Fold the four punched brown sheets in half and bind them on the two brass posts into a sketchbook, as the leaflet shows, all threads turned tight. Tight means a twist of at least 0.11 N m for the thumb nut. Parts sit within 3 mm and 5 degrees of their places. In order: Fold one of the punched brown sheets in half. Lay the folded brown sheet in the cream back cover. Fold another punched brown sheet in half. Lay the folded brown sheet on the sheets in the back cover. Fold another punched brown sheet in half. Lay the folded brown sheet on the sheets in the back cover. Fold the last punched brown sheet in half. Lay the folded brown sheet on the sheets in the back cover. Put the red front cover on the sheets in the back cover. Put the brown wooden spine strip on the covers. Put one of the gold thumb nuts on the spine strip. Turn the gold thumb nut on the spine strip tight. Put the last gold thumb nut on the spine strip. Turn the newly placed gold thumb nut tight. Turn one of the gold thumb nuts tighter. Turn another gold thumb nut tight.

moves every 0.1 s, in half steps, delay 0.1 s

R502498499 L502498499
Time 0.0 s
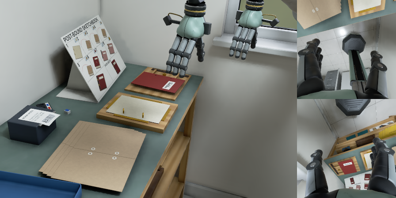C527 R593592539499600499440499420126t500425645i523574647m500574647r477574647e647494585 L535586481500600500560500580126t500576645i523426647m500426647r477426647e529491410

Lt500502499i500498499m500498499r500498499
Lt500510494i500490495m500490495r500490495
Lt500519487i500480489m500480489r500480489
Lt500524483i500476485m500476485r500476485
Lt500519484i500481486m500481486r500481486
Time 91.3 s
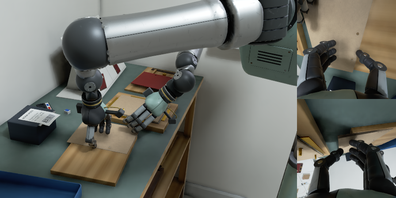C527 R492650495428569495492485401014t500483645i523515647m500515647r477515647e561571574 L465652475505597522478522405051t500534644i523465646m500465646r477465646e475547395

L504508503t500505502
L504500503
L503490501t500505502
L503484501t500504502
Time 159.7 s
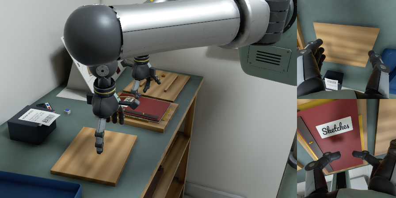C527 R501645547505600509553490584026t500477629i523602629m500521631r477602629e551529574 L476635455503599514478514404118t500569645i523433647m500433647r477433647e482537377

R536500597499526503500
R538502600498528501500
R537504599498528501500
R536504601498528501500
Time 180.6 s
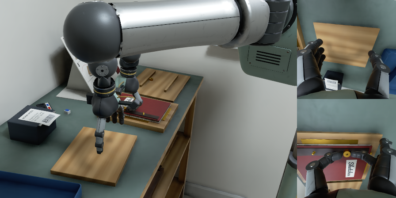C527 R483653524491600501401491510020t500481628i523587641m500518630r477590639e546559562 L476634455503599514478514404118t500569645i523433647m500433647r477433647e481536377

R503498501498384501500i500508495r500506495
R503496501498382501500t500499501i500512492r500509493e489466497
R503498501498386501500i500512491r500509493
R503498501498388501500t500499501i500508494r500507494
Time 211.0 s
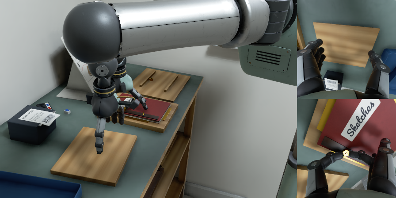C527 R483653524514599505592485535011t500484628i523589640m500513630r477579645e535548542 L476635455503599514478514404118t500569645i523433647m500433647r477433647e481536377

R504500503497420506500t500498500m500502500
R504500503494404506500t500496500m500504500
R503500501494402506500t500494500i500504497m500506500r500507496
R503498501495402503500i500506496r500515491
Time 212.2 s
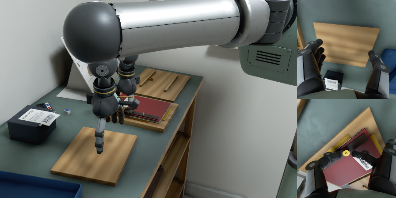C527 R483653524495600507438491578023t500479629i523599632m500520630r477602629e536532548 L476635455503599514478514404118t500569645i523433647m500433647r477433647e481536377

Ri500504496
Rt500502500i500503497m500499500
R502498499502502503500t500505500m500495500
R502498499506504506500
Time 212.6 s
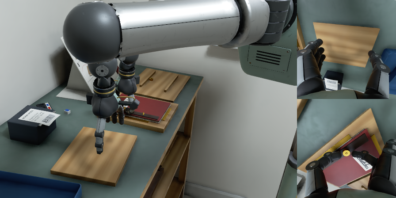C527 R483653524494600508439490579020t500480629i523599633m500518630r477602629e536532548 L476635455503599514478514404118t500569645i523433647m500433647r477433647e481536377

R503498501505506504500t500504500m500495500
R503498501503506501500t500503500m500495500
R503498501500506500500t500498500m500495500
R503498501500506500500t500503497i500503497m500493496r500498502
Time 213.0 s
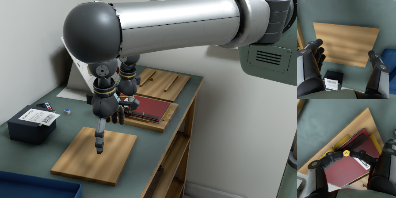C527 R483653524493599510442487580013t500483629i523599633m500514631r477602629e536532547 L476635455503599514478514404118t500569645i523433647m500433647r477433647e481536377

R503500501500506500500t500502498i500502499m500496497r500496503
R503500498500512500500t500504498i500501499m500495497
R503498498501534502500r500497502
R502500499501556502500i500499501r500497502
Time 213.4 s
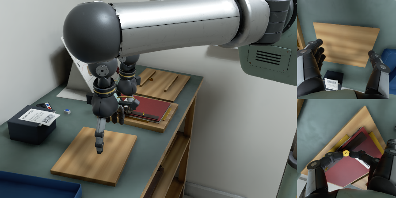C527 R483653524494599511455487588012t500484628i523599632m500513630r477598633e536534547 L476635455503599514478514404118t500569645i523433647m500433647r477433647e481536377

R503500501500566500500i500497502m500495498
R503502501500568500500i500498502r500498502
R503502501502570499500
R504502500502568499500i500498501m500494498r500498501
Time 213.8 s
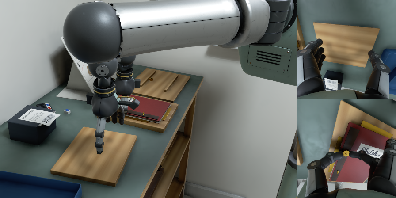C527 R482653524500599513503487599012t500484628i523597634m500514630r477596635e535539545 L476635455503599514478514404118t500569645i523433647m500433647r477433647e481536377

R505502502500568500500t500504499i500500499r500498502
R505502502500568500500i500500499r500498501
R504502500500568500500i500498502m500493497r500498501
R503502501500568500500
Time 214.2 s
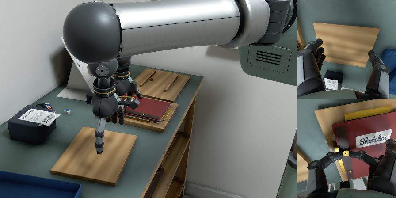C527 R483653524507599511552487584011t500484629i523596634m500513630r477593637e536544544 L476635455503599514478514404118t500569645i523433647m500433647r477433647e481536377

R503502501500568500500
R504500500502570499500t500505497i500499501m500492496r500499501
R504500500503570496500i500501499m500490496e497514479
R504498503503564496500t500506497m500490495r500498502
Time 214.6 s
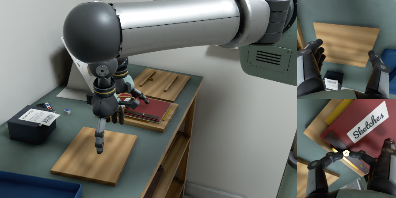C527 R483653524512599506587486547012t500484628i523595636m500513630r477592637e536548542 L476635455503599514478514404118t500569645i523433647m500433647r477433647e481536377

R504498503501540497500
Rt500507497m500488494r500497502
R505498502500502500500t500508496i500501499m500488493
Rm500487493r500497502
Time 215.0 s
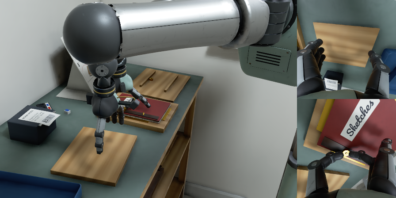C527 R483653524514599504594485531011t500484629i523591638m500513630r477589639e535549542 L476635455503599514478514404118t500569645i523433647m500433647r477433647e481537377

Rt500509495m500486492r500497502
Rt500507497i500502498m500489494r500498501
R504498500500498500500t500502499i500502499m500496498r500500499
R504498500500496500500t500499500i500502499m500501500r500502499
R503498501500496500500
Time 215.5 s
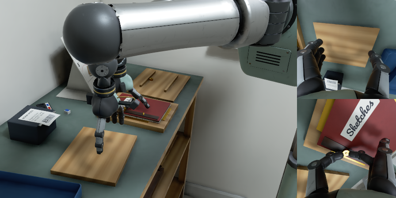C527 R483652524514599505593485533011t500484629i523588640m500512631r477587640e535549542 L476635455503599514478514404118t500569645i523433647m500433647r477433647e481537377

R503496501500496500500t500499500m500502500
R504492500500494500500t500498500m500502500
R505484502498494501500t500496500i500502499m500504500r500501499
R504466503t500493500i500507495m500507500r500507495e498470508
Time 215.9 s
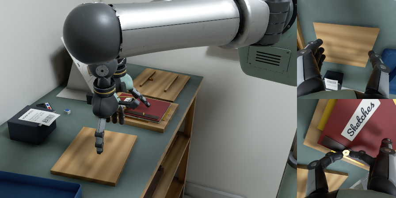C527 R483652524515599505592485536013t500483629i523591639m500514631r477589640e535548541 L476635455503599514478514404118t500569645i523433647m500433647r477433647e482537377

R504452511500508500500t500495500r500510493e499456510
R514462541504534503500i500508494r500510492e511464540
R523484570504562507500i500507494m500502500r500507494e526480575
R527496586503576510500i500504496e537500591
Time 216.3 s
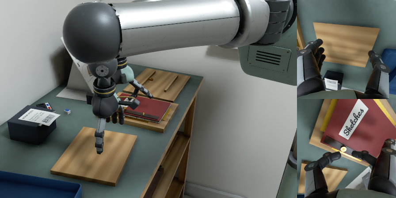C527 R484644530513599504597486520025t500477629i523598634m500521631r477599632e538540553 L476635455503599514478514404118t500569645i523433647m500433647r477433647e481536377

R527498590504578507500i500504497e540510580
R528500587503578505500e541500569
R526500584503576505500r500501499e544498562
R528500583501576506500e546510566
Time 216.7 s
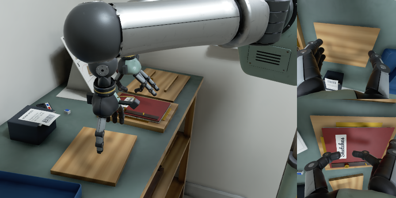C527 R490644549508600500592492461027t500477629i523602630m500521631r477602630e548540570 L476634455503599514478514404118t500569645i523433647m500433647r477433647e482536377

R528502583500578504500e547516559
R527504586499578503500
R526504588497578504500
R525506585497576504500
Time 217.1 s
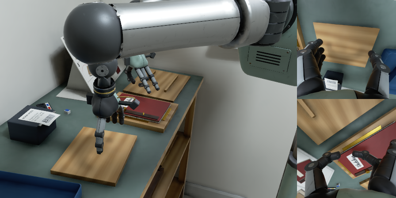C527 R495645568504600496554494416027t500477629i523602629m500521631r477602629e560543584 L476634455503599514478514404118t500569645i523433647m500433647r477433647e482536377

R526506584497576502500
R526506584496576500500
R527508586496578500500
R529510594495578498500
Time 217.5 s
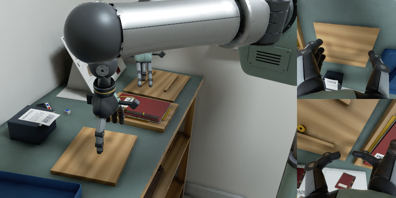C527 R500647586499600492499492400027t500477629i523602629m500521631r477602629e571547591 L476635455503599514478514404118t500569645i523433647m500433647r477433647e482536377

R531512600495570498500
R531512604496546500500
R529512596498518501500
R518506561
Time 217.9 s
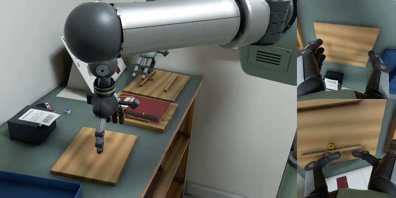C527 R506650608495599489457488410027t500477629i523602629m500521631r477602629e574550593 L476635455503599514478514404118t500569645i523433647m500433647r477433647e482536377

hold
hold
hold
R503498498
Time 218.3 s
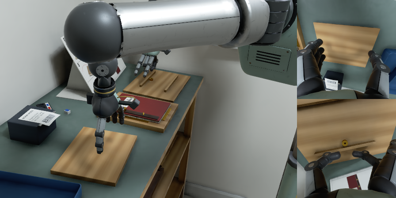C527 R508650613495599489457488410027t500477629i523602629m500521631r477602629e574550592 L476635455503599514478514404118t500569645i523433647m500433647r477433647e482536377

hold
hold
R503500496
hold
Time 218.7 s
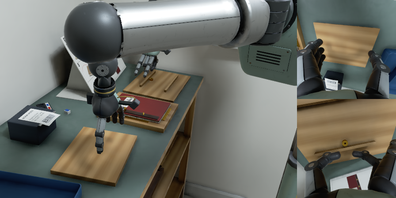C527 R508650613495599489457488410027t500477629i523602629m500521631r477602629e574551592 L476635455503599514478514404118t500569645i523433647m500433647r477433647e482536377

hold
hold
R512520493
R521542488
R519540489
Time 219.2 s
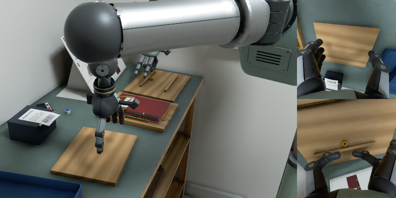C527 R509654612495599489457488410027t500477629i523602629m500521631r477602629e575553593 L476635455503599514478514404118t500569645i523433647m500433647r477433647e482536377

R508522498
R503514498
R502512499
R502508499
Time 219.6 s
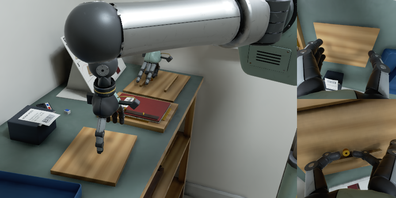C527 R510659612495599489457488410027t500477629i523602629m500521631r477602629e575556592 L476635455503599514478514404118t500569645i523433647m500433647r477433647e482536377

hold
hold
R503500496t500503501m500496500
R503496496t500504501m500495500
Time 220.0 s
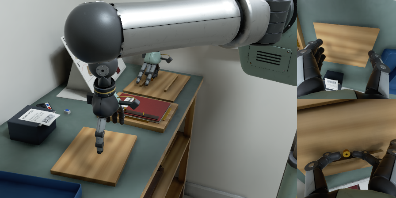C527 R510660612495599490457489410026t500477628i523602629m500521631r477602629e575556592 L476635455503599514478514404118t500569645i523433647m500433647r477433647e482536377

Rt500504501m500495500
Rt500504500m500495500
Rt500503500m500495500
Rt500503500m500495500
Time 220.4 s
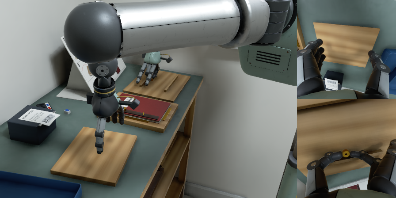C527 R510659612495599489457488410015t500482629i523602629m500514631r477602629e575556592 L476635455503599514478514404118t500569645i523433647m500433647r477433647e482536377

Rt500501500m500498500
Rt500500499i500499501m500497498r500499501
Rt500501498i500495504m500496497r500494505
Ri500494505
Rt500503499i500494505m500495498r500494505
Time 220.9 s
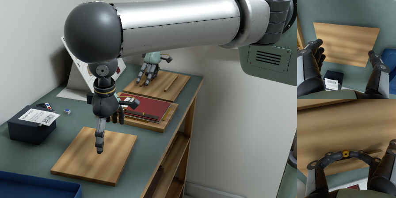C527 R510659612495599489457488410013t500482629i523600632m500513630r477599632e575556592 L476635455503599514478514404118t500569645i523433647m500433647r477433647e482536377

Ri500494505r500494505
R502492499i500494505m500496499r500493505
R502486499t500503499r500493505
R503474498t500504499i500499501
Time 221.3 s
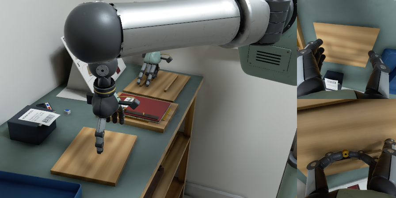C527 R510659612495599489457488410011t500482629i523593637m500512630r477592638e575555592 L476635455503599514478514404118t500569645i523433647m500433647r477433647e482536377

R503466498500496500500m500496498r500496502e500476504
R504464486502478503500
R501468469505454504500
R502478451507426508500m500495498r500497501
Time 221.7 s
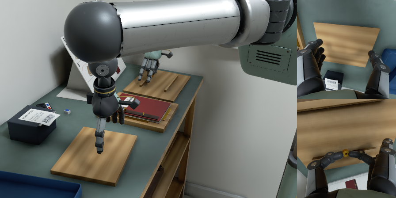C527 R510652610495599490469489406011t500483629i523592638m500512631r477587641e579549595 L476635455503599514478514404118t500569645i523433647m500433647r477433647e482536377

R499484436508406509500
R500488434509400509500
R500488434509398509500
R500490434508398507500e485470494
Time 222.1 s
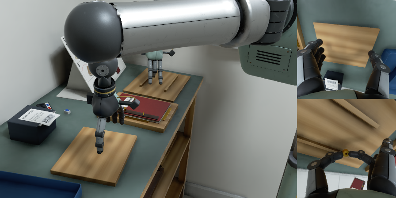C527 R510649596495600493537496407011t500483629i523592638m500512631r477584642e580544597 L476635455503599514478514404118t500569645i523433647m500433647r477433647e482536377

R499490432510396506500
R499490432510396506500
R501492433509398504500
R500492434509398504500
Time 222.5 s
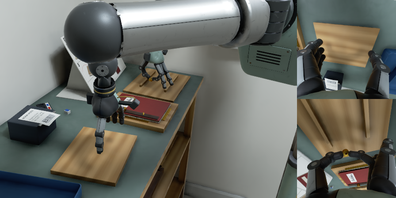C527 R509647582495600497592504461011t500483629i523592638m500512631r477584642e576538595 L476635455503599514478514404118t500569645i523433647m500433647r477433647e482536377

R500494434508396502500e462470478
R499494432510396501500e459468475
R499494432510396501500
R500496431511396499500
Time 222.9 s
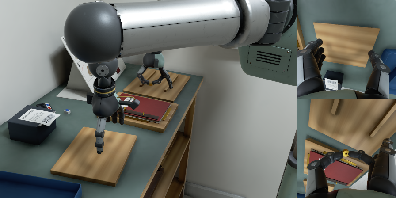C527 R508646567494600501592505538011t500483629i523592638m500512631r477584642e568532590 L476634455503599514478514404118t500569645i523433647m500433647r477433647e482536377

R501498433510396497500e459500468
R501498436510398497500
R501498436510398497500
R500500434509398495500e461498462
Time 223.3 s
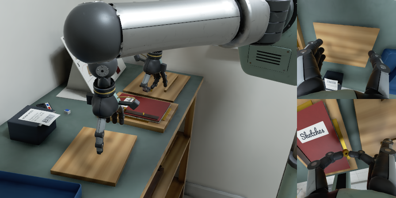C527 R508646552494600505537498593011t500483629i523592638m500512631r477584642e559529582 L476635455503599514478514404118t500569645i523433647m500433647r477433647e482536377

R498500430509398495500e457504455
R499502425510396494500e451496445
R499502416510402494500e446486432
R500508406506438494500
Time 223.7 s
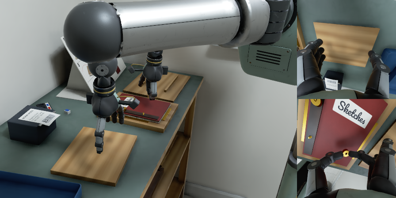C527 R507647536493599508461490591011t500483629i523592638m500512631r477584642e548528570 L476635455503599514478514404118t500569645i523433647m500433647r477433647e482537377

R499504409503478498500
R501502440
hold
hold
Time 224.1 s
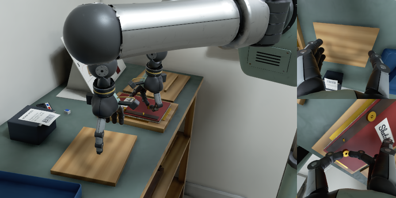C527 R506648520494599510444488582011t500483629i523592638m500512631r477584642e542529561 L476635455503599514478514404118t500569645i523433647m500433647r477433647e481537377

hold
hold
hold
R501498497
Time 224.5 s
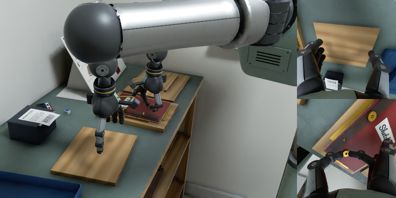C527 R506648521493599510444488582011t500483629i523592638m500512631r477584642e542529561 L476635455503599514478514404118t500569645i523433647m500433647r477433647e482537377

R500498500
hold
hold
hold
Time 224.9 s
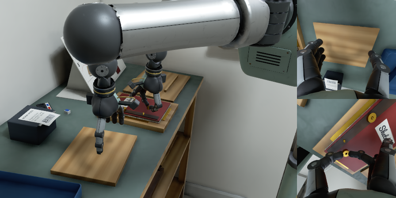C527 R506648521493599510444488582011t500483629i523592638m500512631r477584642e542529561 L476635455503599514478514404118t500569645i523433647m500433647r477433647e482537377

hold
R491500491508500509500
R479504482517498518500
R479508479519498517500
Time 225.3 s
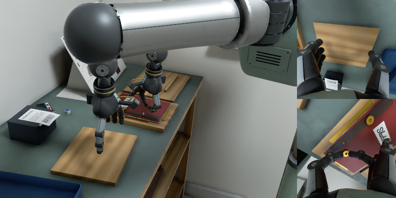C527 R503648519487598516445480581011t500483629i523592638m500512631r477584642e540530557 L476635455503599514478514404118t500569645i523433647m500433647r477433647e482537377

R485508485512500514500
R494506494507500508500
R502506499
R504506503
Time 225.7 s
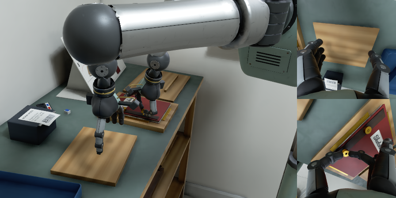C527 R501650517481596522446472579011t500483629i523592638m500512631r477584642e537532551 L476635455503599514478514404118t500569645i523433647m500433647r477433647e481537377

R503506501497500499500
R502506499490500494500
R501504502485500490500
R501502502489500492500m500495497
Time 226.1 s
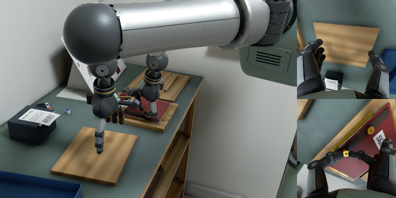C527 R501652517485598516445479581011t500483629i523592638m500512631r477584642e539533554 L476635455503599514478514404118t500569645i523433647m500433647r477433647e482537377

hold
R503500501
hold
R503500501500504500500
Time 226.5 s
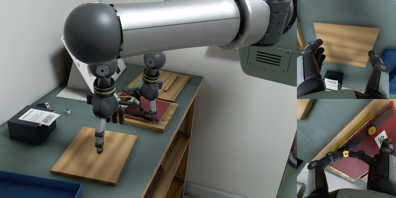C527 R501652517486598514445481581011t500483629i523592638m500512631r477584642e539533555 L476635455503599514478514404118t500569645i523433647m500433647r477433647e482537377

R503500501500528500500
R503500501500556500500
R503500501500580500500
R503500501500598500500
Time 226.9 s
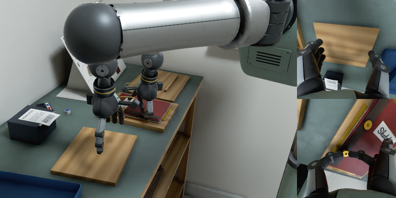C527 R501652517493598518480481596011t500483629i523592638m500512631r477584642e538537553 L476635455503599514478514404118t500569645i523433647m500433647r477433647e482537377

R503500501501606502500
R503500501503608501500
R504500503502606499500e492508477
R505500502500608500500e493492483
